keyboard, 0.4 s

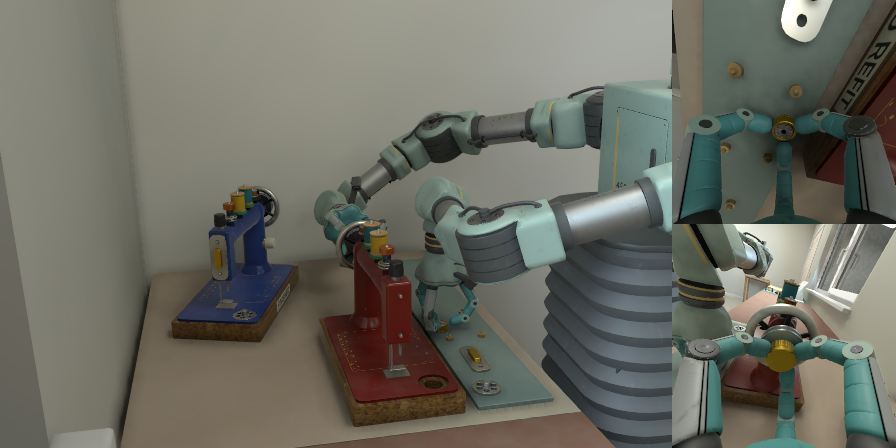R 25 433 1333, 17 -1 -99, -96 24 -17, 26, tips 0 -24 132, 16 11 132, -15 13 132. L 176 582 1272, 0 100 0, -51 0 -86, 29, tips 0 21 133, 20 -11 132, -20 -11 133. Base. Camera 600, -1 29 96, 100 3 0

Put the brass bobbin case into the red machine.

R> x15 index 1 -1 0 middle -1 1 0 L> x8 thumb 0 1 0 index -2 1 0 middle 2 0 0
